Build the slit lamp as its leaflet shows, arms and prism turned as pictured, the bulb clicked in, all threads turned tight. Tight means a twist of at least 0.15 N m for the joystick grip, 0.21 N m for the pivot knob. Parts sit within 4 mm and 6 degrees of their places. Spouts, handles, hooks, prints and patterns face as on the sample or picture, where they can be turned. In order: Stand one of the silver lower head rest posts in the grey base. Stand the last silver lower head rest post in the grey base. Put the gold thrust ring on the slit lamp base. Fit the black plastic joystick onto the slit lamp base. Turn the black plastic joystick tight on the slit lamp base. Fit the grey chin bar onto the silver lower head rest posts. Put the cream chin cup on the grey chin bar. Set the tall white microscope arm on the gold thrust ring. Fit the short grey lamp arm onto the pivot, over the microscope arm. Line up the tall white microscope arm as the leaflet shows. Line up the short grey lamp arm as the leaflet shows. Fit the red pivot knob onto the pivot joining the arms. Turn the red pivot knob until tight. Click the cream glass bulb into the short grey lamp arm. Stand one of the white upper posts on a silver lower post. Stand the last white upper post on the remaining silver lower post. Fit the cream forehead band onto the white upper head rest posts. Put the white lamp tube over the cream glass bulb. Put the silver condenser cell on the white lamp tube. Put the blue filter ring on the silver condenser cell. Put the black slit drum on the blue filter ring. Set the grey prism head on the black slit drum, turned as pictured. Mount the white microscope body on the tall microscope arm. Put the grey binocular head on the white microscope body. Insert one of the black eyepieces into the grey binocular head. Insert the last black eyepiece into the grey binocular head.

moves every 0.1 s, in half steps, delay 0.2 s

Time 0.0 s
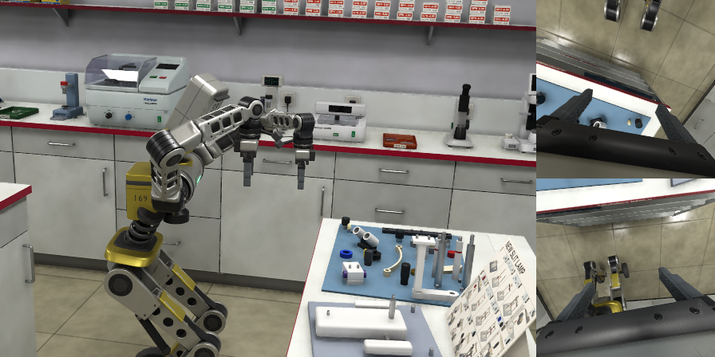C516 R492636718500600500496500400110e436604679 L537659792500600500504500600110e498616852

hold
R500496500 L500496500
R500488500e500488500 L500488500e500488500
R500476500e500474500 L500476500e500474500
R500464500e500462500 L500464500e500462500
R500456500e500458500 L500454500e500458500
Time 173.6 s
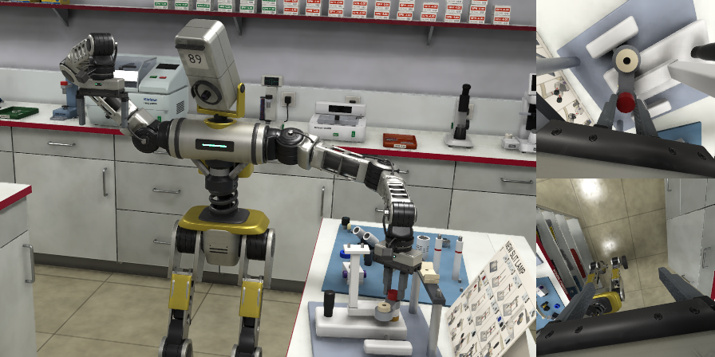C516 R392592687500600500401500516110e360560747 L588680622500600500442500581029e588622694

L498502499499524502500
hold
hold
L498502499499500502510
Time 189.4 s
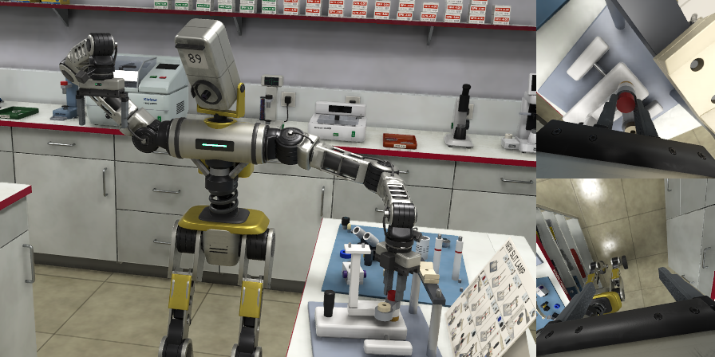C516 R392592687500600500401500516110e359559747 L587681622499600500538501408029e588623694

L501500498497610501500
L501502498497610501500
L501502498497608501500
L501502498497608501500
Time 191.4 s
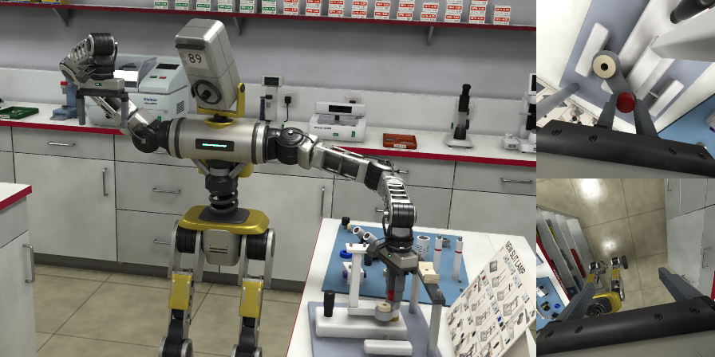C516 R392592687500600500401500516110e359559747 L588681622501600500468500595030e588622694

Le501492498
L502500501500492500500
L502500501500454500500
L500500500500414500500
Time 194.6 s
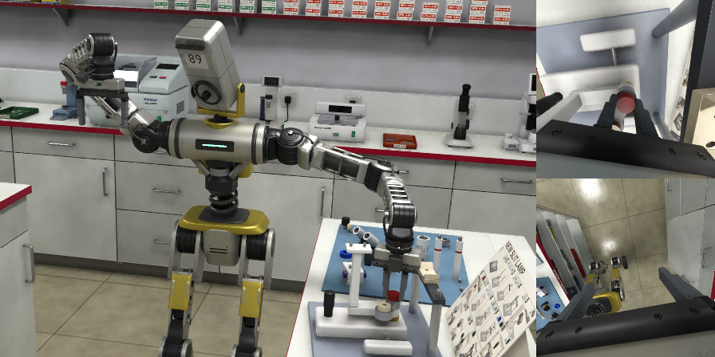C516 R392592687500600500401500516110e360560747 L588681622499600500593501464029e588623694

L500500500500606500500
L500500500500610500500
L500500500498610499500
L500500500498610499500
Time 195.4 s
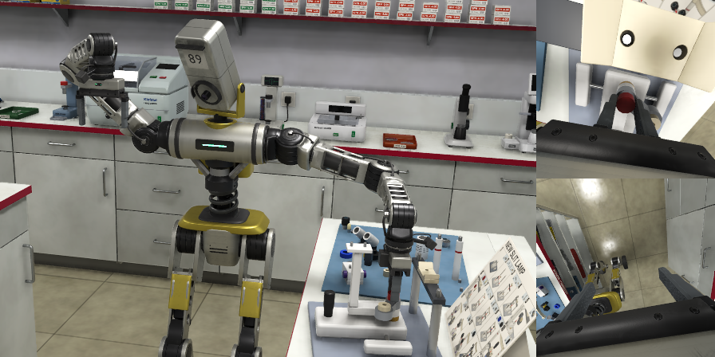C516 R392592687500600500401500516110e360560747 L587681622499600501479501402029e588623694

L501500498498614499500
L498500499498614499500
L498500499500614500500
L498500499499614502500
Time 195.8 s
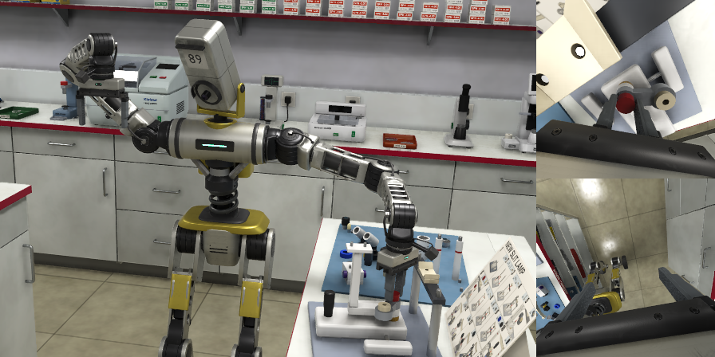C516 R392592687500600500401500516110e360560747 L588681622500600500415500448030e588623694

L499500497499614502500
L498500499499616502500
L500500500499614502500
L500500500499606502500
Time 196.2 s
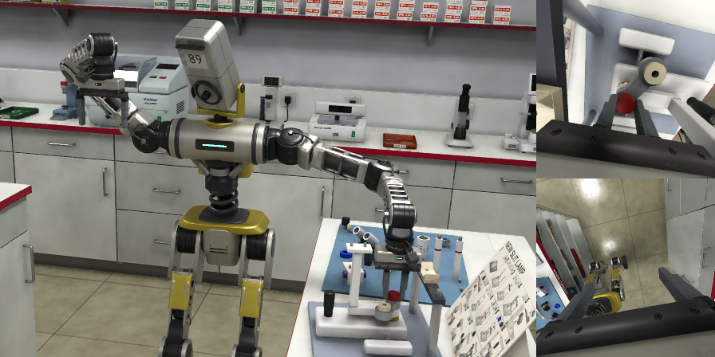C516 R392592687500600500401500516110e360560747 L588681622500600501403500525030e587623694

L501500503499568502500
L502500501499528502500
hold
hold
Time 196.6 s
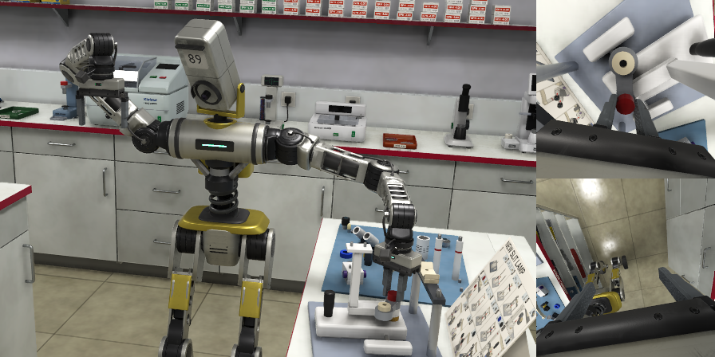C516 R392592687500600500401500516110e360560747 L587681622499600500434500575029e588623694

L500502500500502500510
hold
L500502500500500500500
hold
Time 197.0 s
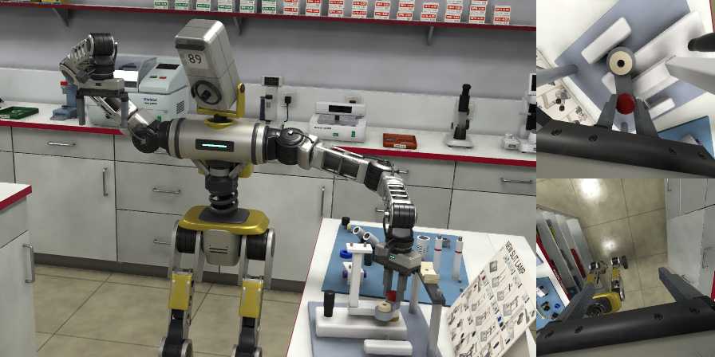C516 R392592687500600500401500516110e360560747 L587681622499600500435499576039e588623694

hold
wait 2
L500478500
L500456500
L500436500502504501500
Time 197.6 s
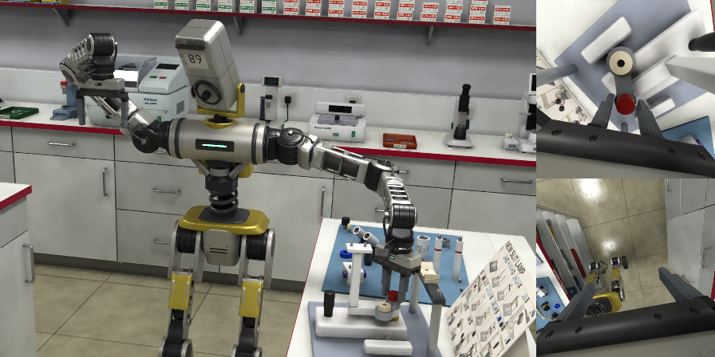C516 R392592687500600500401500516110e360560747 L587681622499600500435499576039e588622694

L499430502504510502500
L498436504503514503500
L500452504503514503500
L501474503
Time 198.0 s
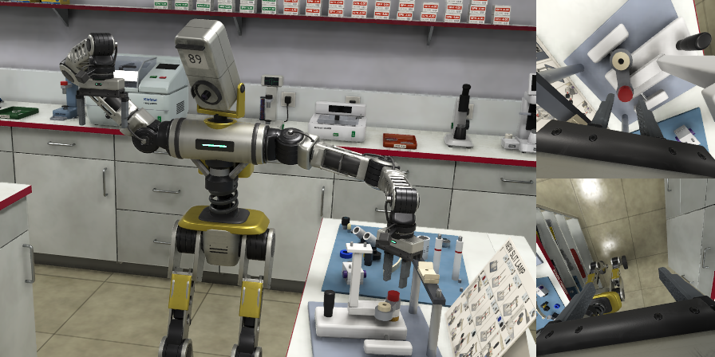C516 R392592687500600500401500516110e360560747 L587668622498600501438498579039e588619693

hold
L500500500
hold
B499500500
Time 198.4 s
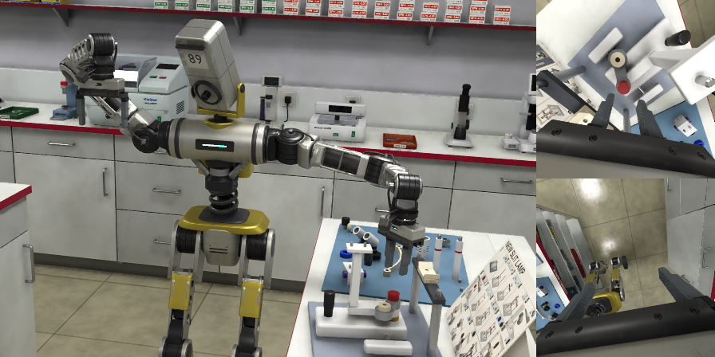C516 R392592687500600500401500516110e360560747 L587663623497600503442496582039e588618693

B493500500
B482500499
B468500498
B456500498
B447500498
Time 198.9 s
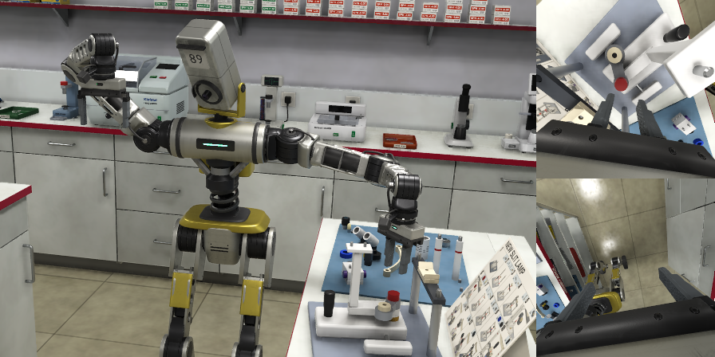C516 R393592694500600500401500516110e361560754 L588663629497600503443496582039e588618699

B441500497
B437500497
B436500497
B438500497
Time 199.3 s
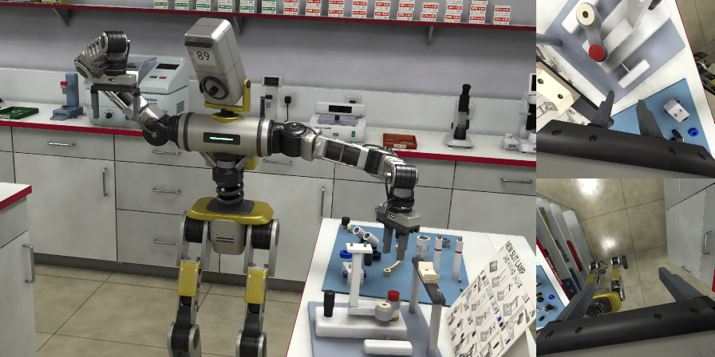C516 R397592719500600500401500517110e364560779 L591663653497600503443496582039e592618723

B444501497
B452501497
B463500498
B475500499
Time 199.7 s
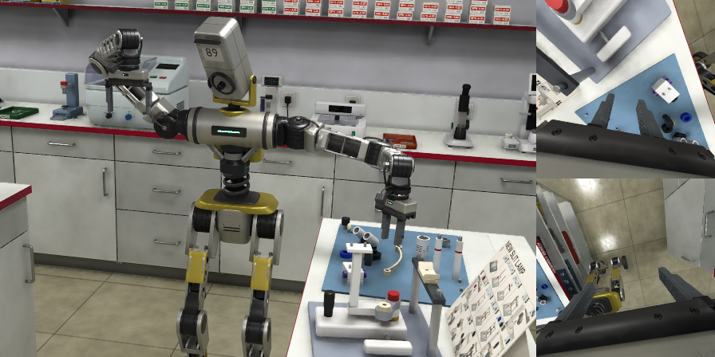C516 R401592744500600500402500517110e369560805 L594663676497600502444497583039e596618746

B488500500
hold
hold
hold
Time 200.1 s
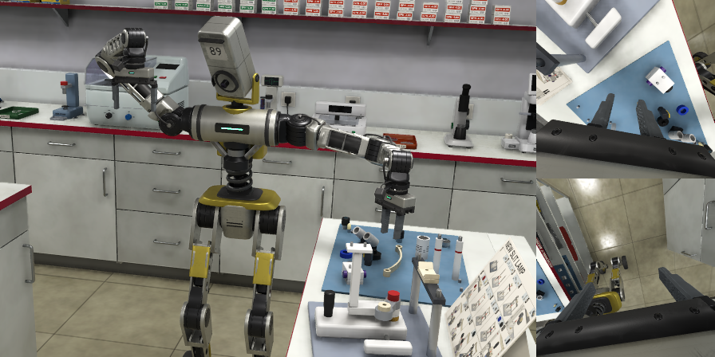C516 R402592751500600500402500518110e370560812 L595663683497600502444496583039e597618753

hold
hold
hold
L497506523503508503500
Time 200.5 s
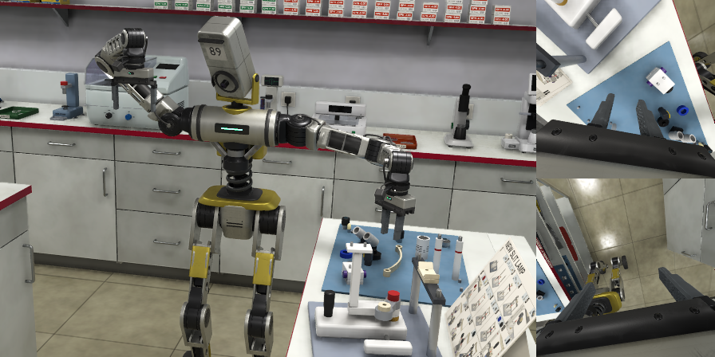C516 R402592751500600500402500518110e370560811 L595663682497600503444496583039e597618752

L494512550503516508500
L493516577504524511500
L490520594505532513500
L488522604506534516500
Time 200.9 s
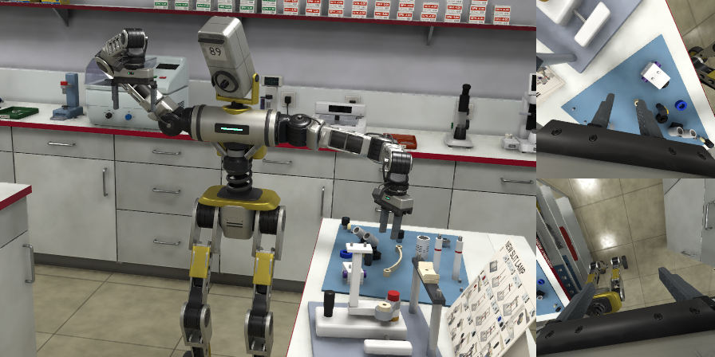C516 R402592751500600500402500518110e370560811 L594665692493600505453492588039e601617761

L489522608506536518490
L488522610506536518500
L488520610505536519500
L488516610503534519500
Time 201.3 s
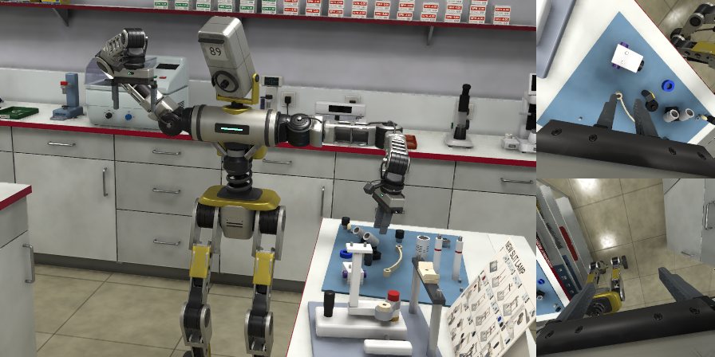C516 R402592751500600500402500518110e370560811 L592670714484598512479485597029e607607779

L490514611501534518500e497456579
L489516613502536516500
L490516611502536516500
L490518611502536516500
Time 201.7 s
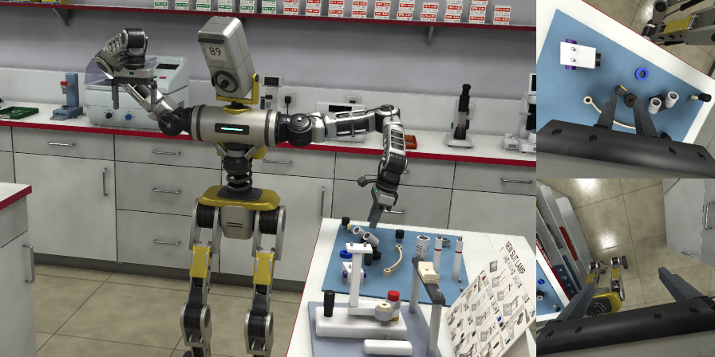C516 R402592751500600500402500518110e370560811 L589673738476595518507483598029e606597796

L490518611500534515500
L490518611500534515500
L490516611500534515500e475476563
L492518610498536514500
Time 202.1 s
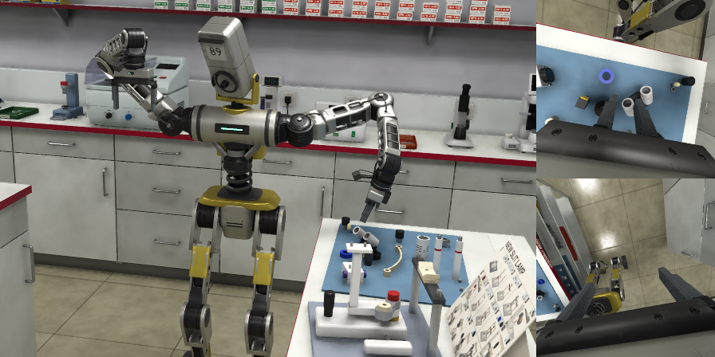C516 R402592751500600500402500518110e370560811 L587677762471592525533485593029e602589810

L490520609497536516500
L492522610498534514500
L491524607498534514500
L492528599499532513500e476490535
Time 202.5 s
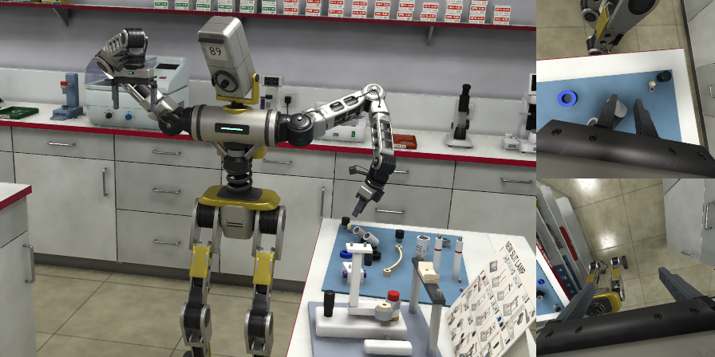C516 R402592751500600500402500518110e370560811 L585682786468589531557492582029e596584822

L493532588499528513500e483500530
L495536563498522510500
L499536539499516506500
L499526517
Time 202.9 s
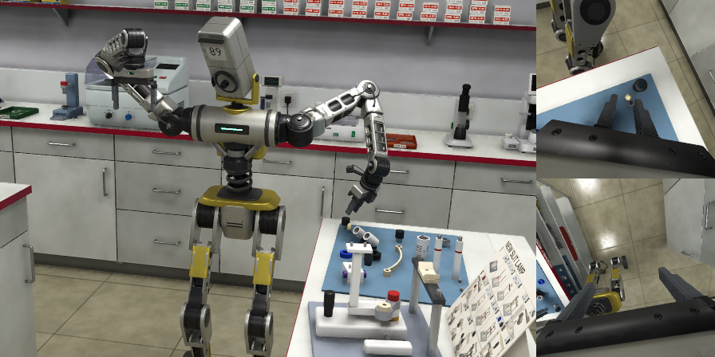C516 R401592751500600500402500518110e370560811 L584688804467587536573499568029e592584828

L500512504
L503504499500500500500
L501502498
L500502500
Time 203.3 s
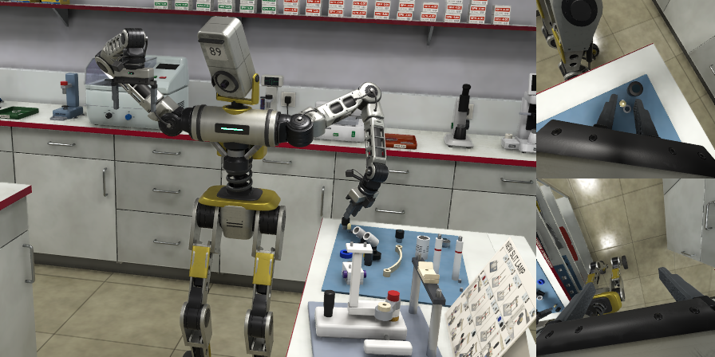C516 R401592751500600500402500518110e370560811 L584692806467587538576500566029e594586826

hold
hold
hold
L498512499
L498526499
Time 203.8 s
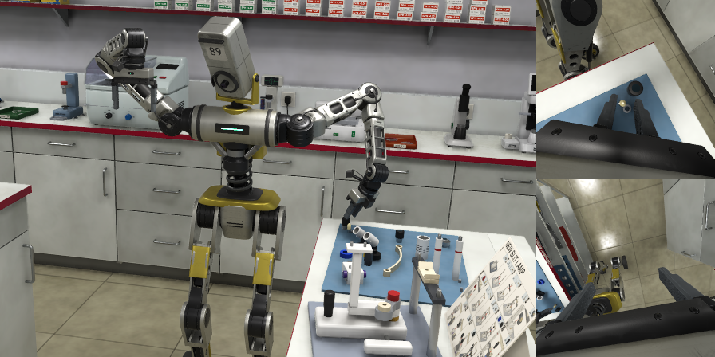C516 R402592751500600500402500518110e370560811 L584692806467587538576500566029e594586826

L498532499500502500500
L501532498
L501532498e514524488
L500528500e511522496
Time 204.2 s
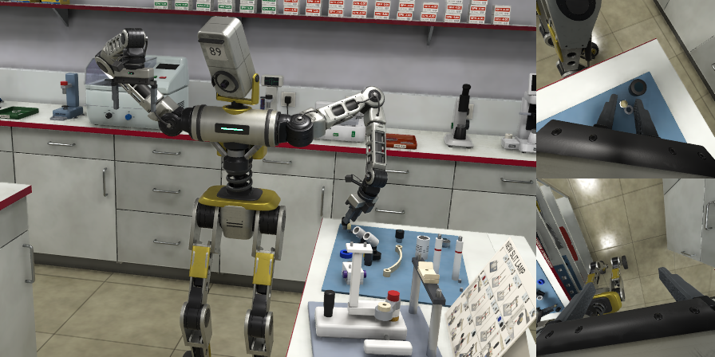C516 R402592751500600500402500518110e370560811 L583698806467586538576500565029e597589823

L500518500e507514494
L500506500
hold
L500498500498500499471
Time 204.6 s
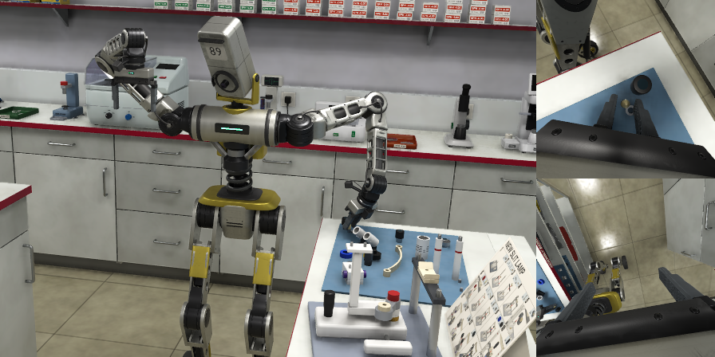C516 R402592751500600500402500518110e370560811 L583703806467586538576500565029e599593822

hold
L500500500500500500500
hold
hold
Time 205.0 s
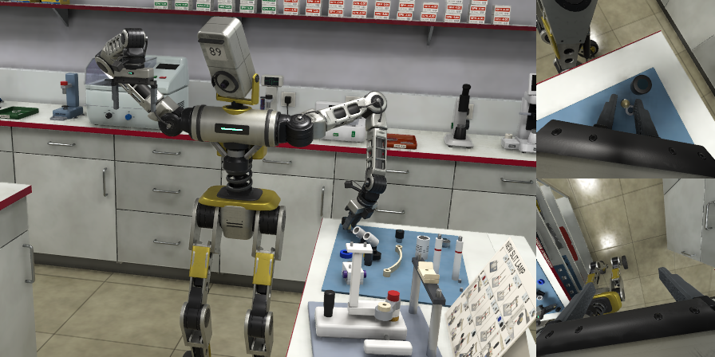C516 R402592751500600500402500518110e370560811 L583702806468587538576500565029e599592822

hold
hold
hold
hold
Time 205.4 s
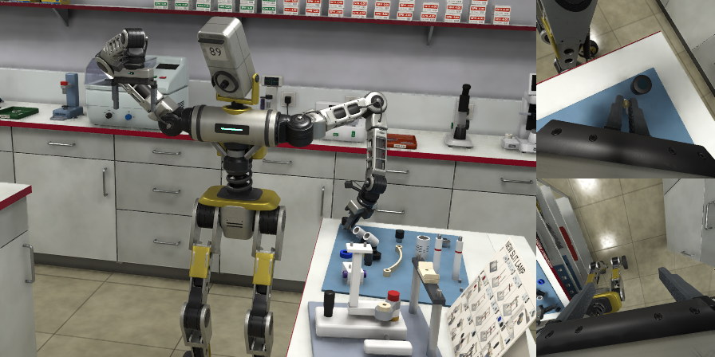C516 R402592751500600500402500518110e370560811 L583702806468587538576500565012e599593822

hold
L500486500
L500472500500498500500
L498454495499492497500
L497440486498484495500e472452521
L495430472497478492500e469442511
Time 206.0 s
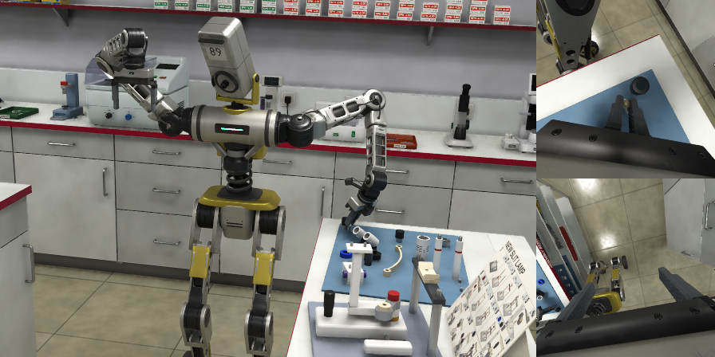C516 R402592751500600500402500518110e370560811 L583697805467587537574500567012e596588825

L491428459497476492500
L492440457498478495500
L494458463499482497500
L497478477
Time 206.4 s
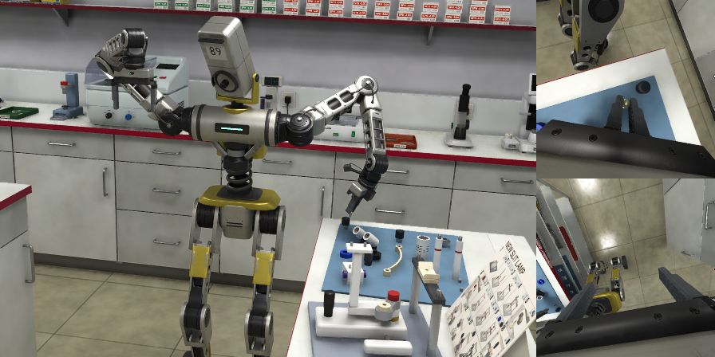C516 R401592751500600500402500518110e370559811 L582682798467590530563497578012e590578827

hold
L500500500498500499500
hold
hold
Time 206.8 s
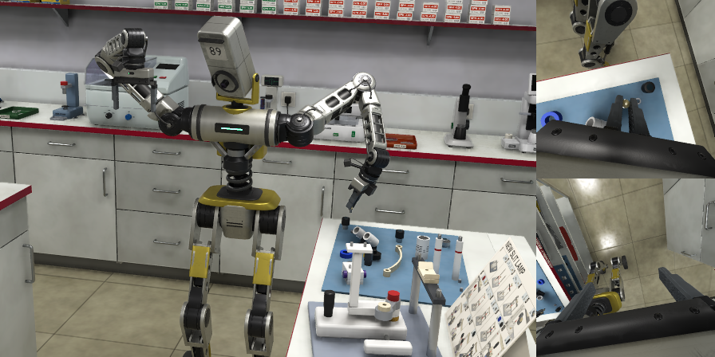C516 R402592751500600500402500518110e370559811 L582679795466590528559497580012e589577828

hold
hold
hold
L499500497
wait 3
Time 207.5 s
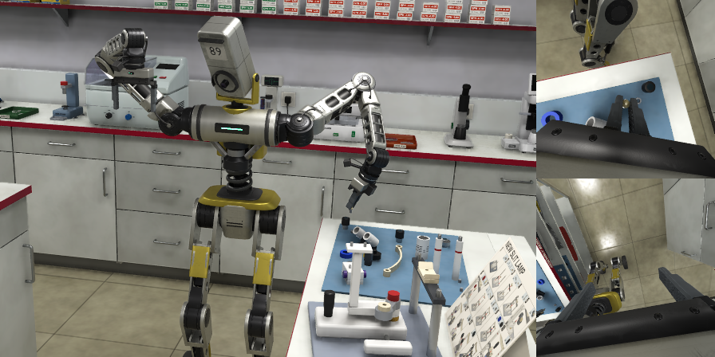C516 R402592751500600500402500518110e370559811 L582680795467590527559498580012e589577828

B504500500
B514500500
B529500501
B543500501
B553500501
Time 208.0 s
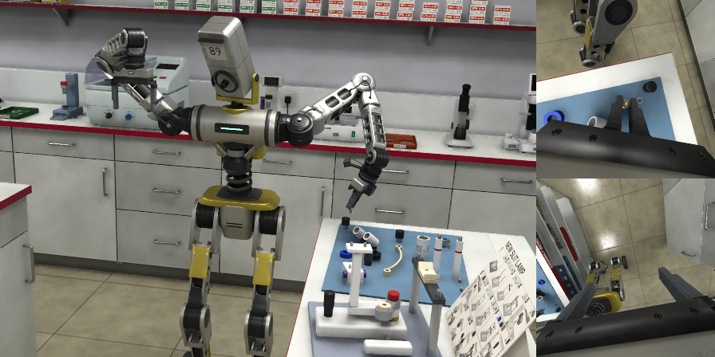C516 R401592748500600499402500518110e369560806 L581679792467590527559498580012e588577822

B558500501
B560500502
B558500502
B551500501
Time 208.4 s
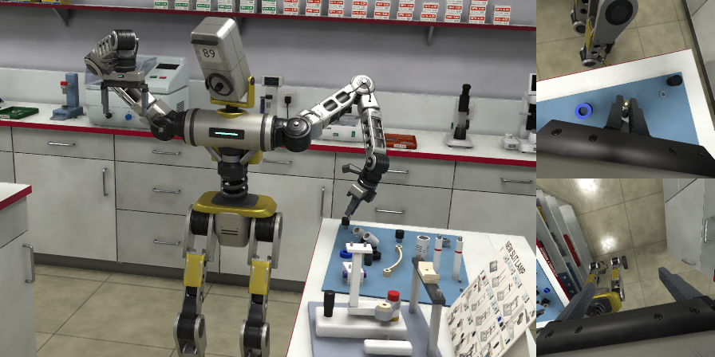C516 R397592724500600500401500517110e365560782 L577679769467590527559498581012e584577799

B540500501
B526500501
B511500500
hold
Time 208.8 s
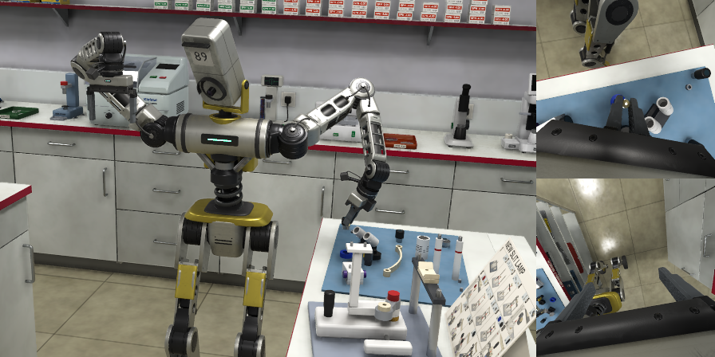C516 R394592703500600500401500517110e362559763 L574679749466590528559497581012e580577781

hold
hold
L501502498
hold
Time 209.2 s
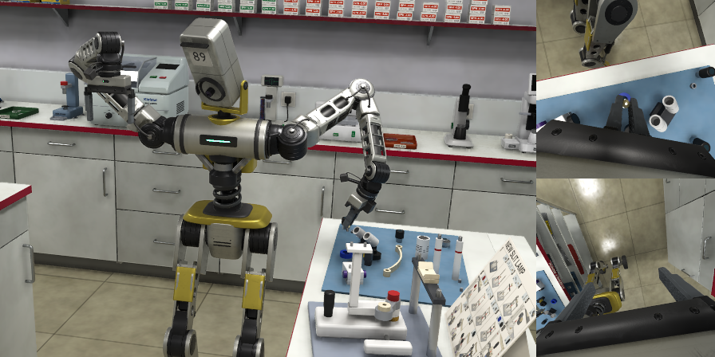C516 R394592703500600500401500517110e362559763 L573679749466590527559498581012e580577781

hold
hold
hold
Re504508500 L500498474499492502500e504514495
L499494445499484506500e518524484
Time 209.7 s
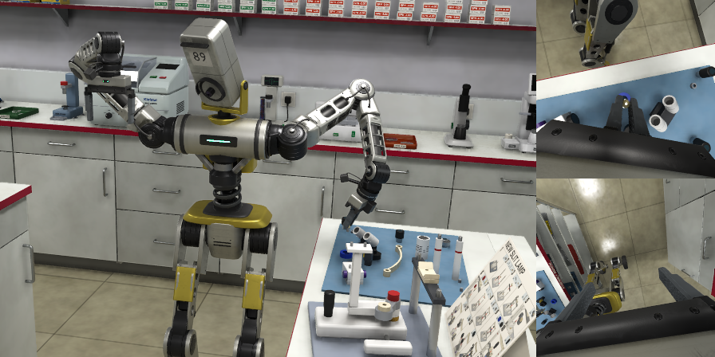C516 R394592703500600500401500517110e362559763 L574680748466590527559498581012e580577781

L499492417500476511500e532532470
L500490398499470513500
L500490389501468513500
L500488387502466512500
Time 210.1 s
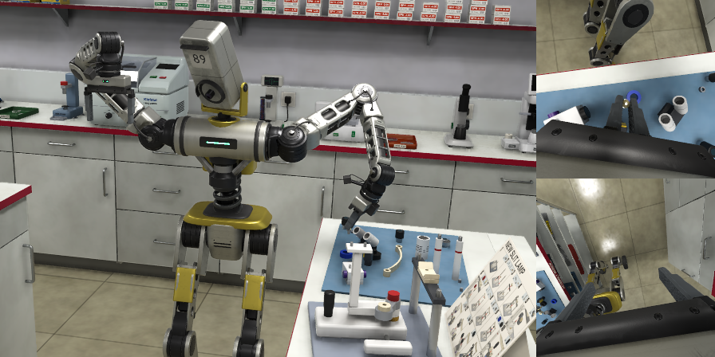C516 R394592703500600500401500517110e362561763 L573678735458588522548500588012e586583775

L500488387502466512500
L500488387502468512500
L500488387502470510500
L503486386503470508500
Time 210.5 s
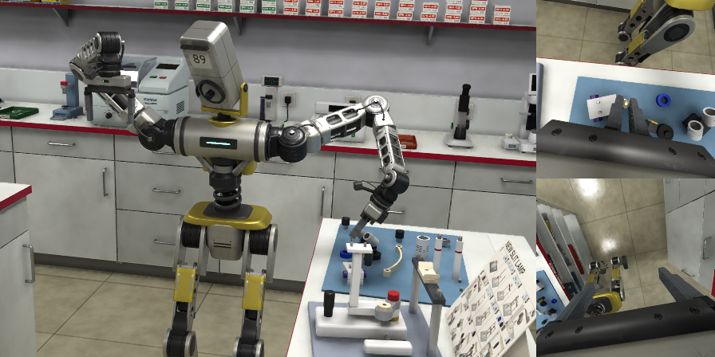C516 R394592703500600500401500517110e362561763 L573676711446584512525502597012e594591762

L503486386504468506500
L502486388505468504500
L504486389506470502500
L504486389504470502500
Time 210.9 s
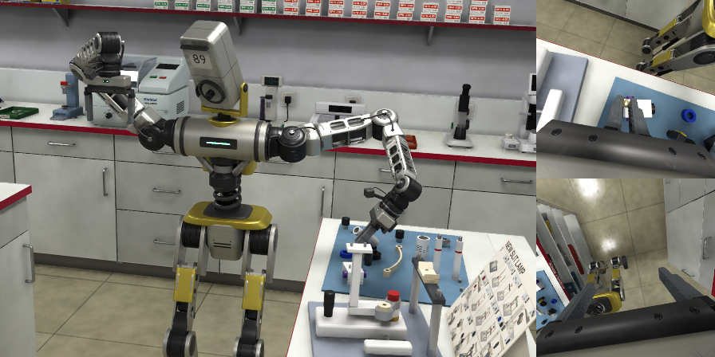C516 R394592703500600500401500517110e362561763 L574673686440580501502500600012e598599749

L505488387504470500500
L507488388504468495500
L507490388505468493500
L508490386503468493500
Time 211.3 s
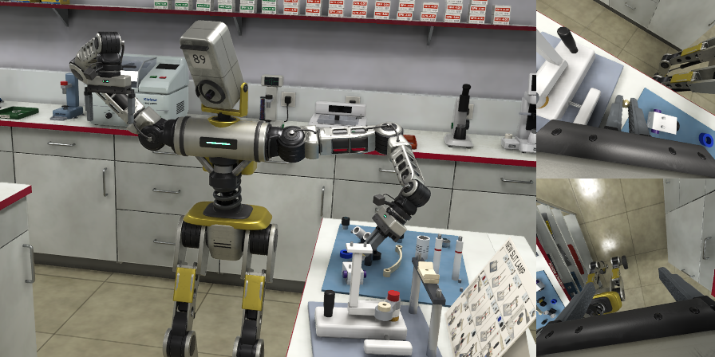C516 R394592703500600500401500517110e362561763 L575670662440580492480495598012e599608734

L508490386501468492500
L509490387499468491500e477534423
L509494387500466489500
L511496387500466489500
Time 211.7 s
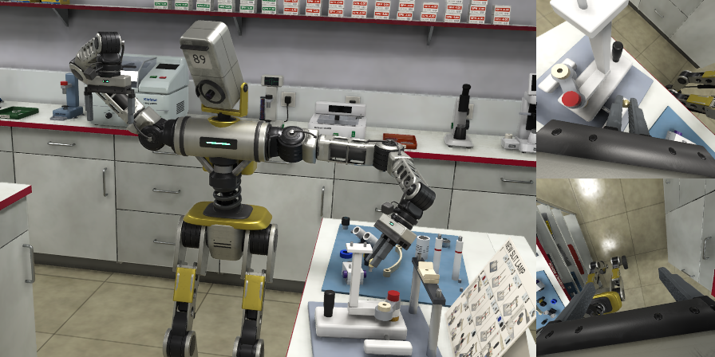C516 R394592702500600500401500517110e362561763 L576668638447583480457494590012e595617718

L509502397498470488500
L510508411498474490500
L509518434498478490500
L507526457499484493500
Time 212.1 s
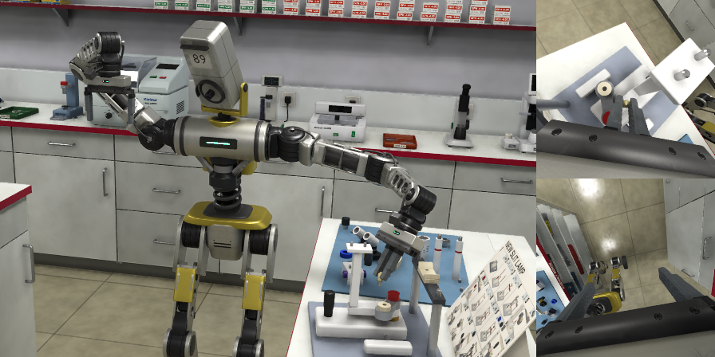C516 R394592702500600500401500517110e362560763 L577667616458586470438497578012e586621701

L506522481
L504514495
hold
L500502500
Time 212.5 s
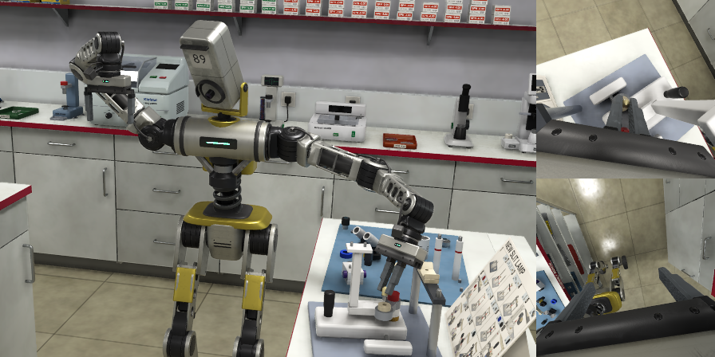C516 R394592702500600500401500517110e362560763 L579672608464587466430500572012e582623697

L500502500
hold
hold
hold
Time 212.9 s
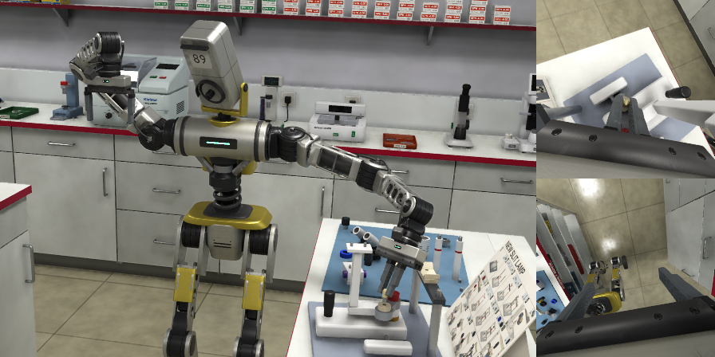C516 R394592703500600500401500517110e362560763 L579672608464587466431500572012e582623697

hold
hold
L501498503
hold
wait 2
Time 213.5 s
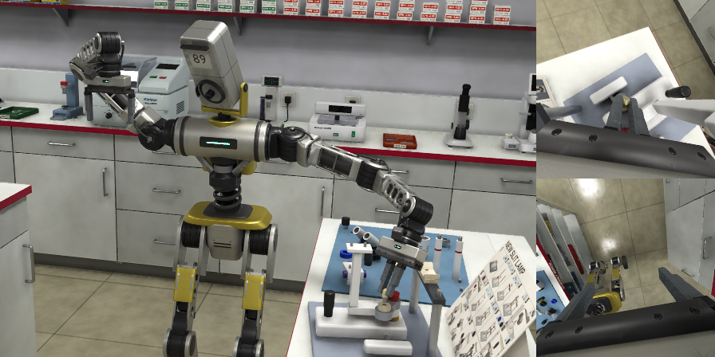C516 R394592703500600500401500517110e362560763 L579672608464587466431500572012e583623697

L500504500498500499500
L500506500
L503504499
hold
L500504500
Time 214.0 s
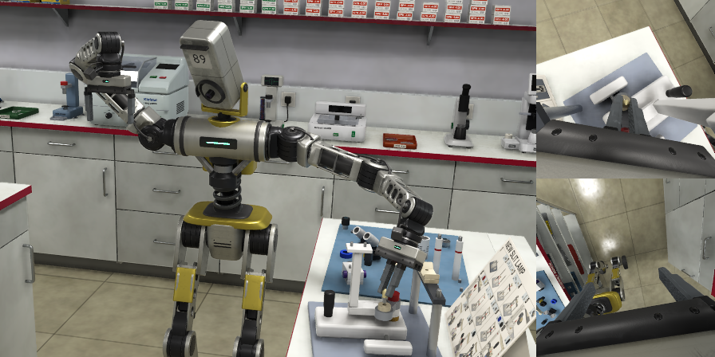C516 R394592703500600500401500517110e362560763 L579673608465587465431501572012e583623698

L498506499
L500508500
L500508500
L500508500
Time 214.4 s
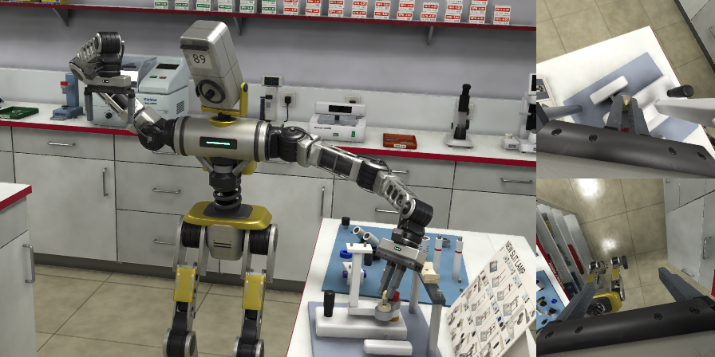C516 R394592703500600500401500517110e362560763 L579674608465587465431501572012e583624698

L500510500
L500510500
L500508500
L499508502
